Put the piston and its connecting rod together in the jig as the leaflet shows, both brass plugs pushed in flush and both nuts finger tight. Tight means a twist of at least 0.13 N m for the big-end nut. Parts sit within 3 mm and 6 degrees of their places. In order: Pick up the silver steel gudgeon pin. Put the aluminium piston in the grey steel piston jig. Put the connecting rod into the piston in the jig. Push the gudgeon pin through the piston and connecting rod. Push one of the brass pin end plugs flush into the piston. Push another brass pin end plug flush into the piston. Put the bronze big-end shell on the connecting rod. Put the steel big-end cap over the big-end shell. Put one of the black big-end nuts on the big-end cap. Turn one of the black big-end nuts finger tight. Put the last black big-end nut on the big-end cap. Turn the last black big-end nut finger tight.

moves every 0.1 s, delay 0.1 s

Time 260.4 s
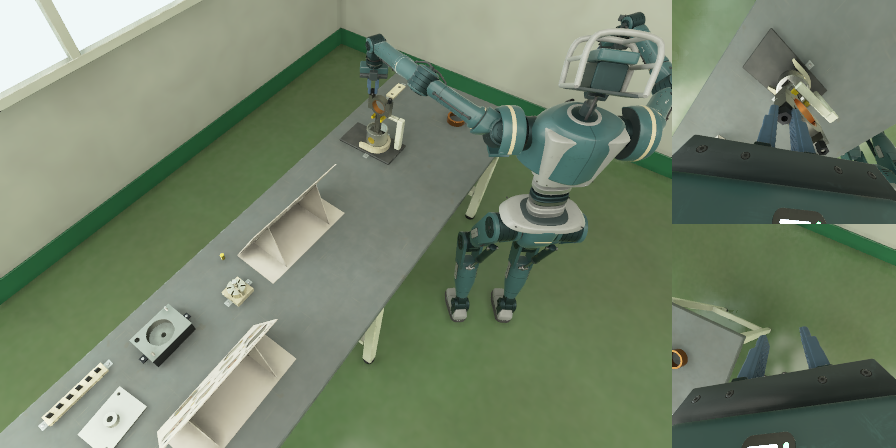C553 R782773670500593537600501497044e800746581 L535784628501600498598499480017e571721564

L501504499500552499500
L501504499500552498500
L501503499500551498500
L501503499500551499500
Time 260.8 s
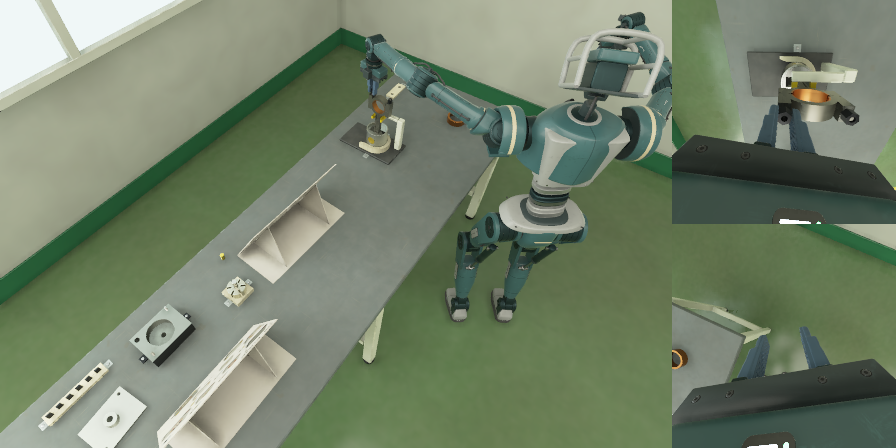C553 R782773670500593537600501497044e800746581 L534784628501600498550498414017e569722563

L502503499500552499500
L502503499500552499500e496507499
L502503499500552499500
L502503498500551499500
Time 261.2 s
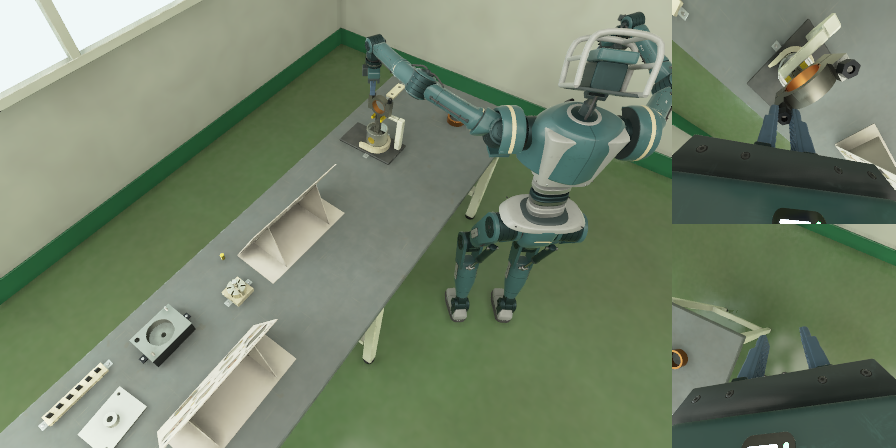C553 R782772670500593537600501497044e800746581 L534784628501600498478499403017e568724563

L502503498500551499500
L501503498500549499500
L501503498500531499500
L501503499500512499500
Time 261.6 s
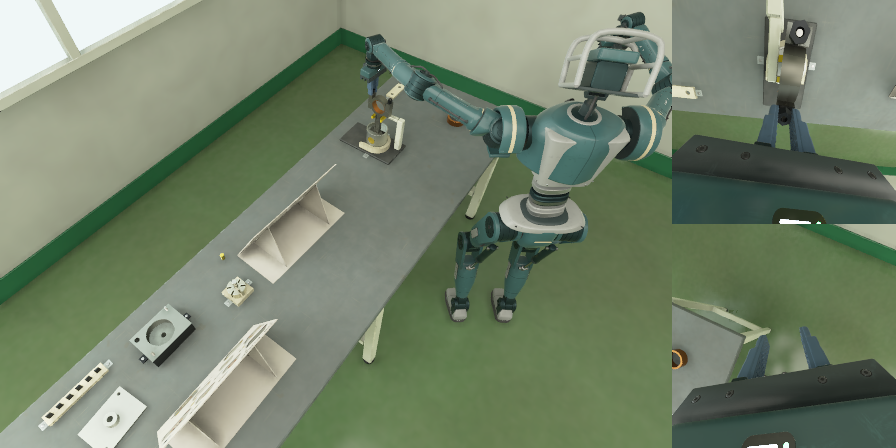C553 R782773670500593537600501497044e800746581 L534784628501600498425500434017e568725563

hold
hold
L502501499
L502500499499500500510
L502499499499497500509
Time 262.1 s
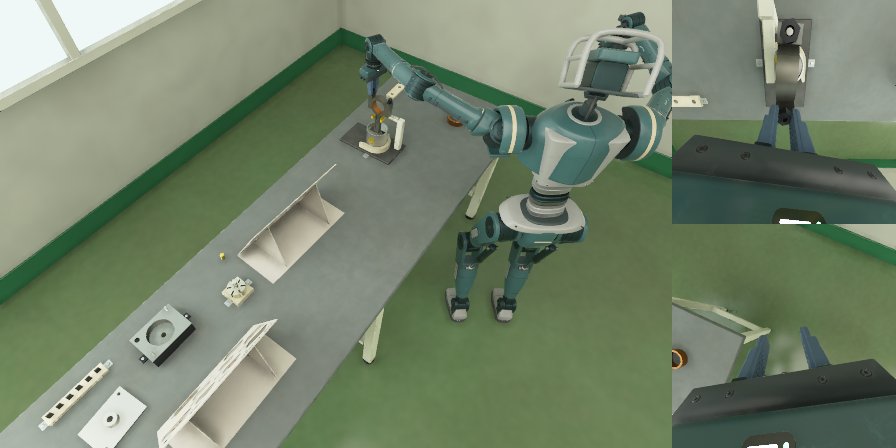C553 R782773670500593537600501497044e800746581 L534784628501600498424500435017e568725563

L501499499500491499500
L500499500500474499500
L499500500499457500500
L500500500499449501500
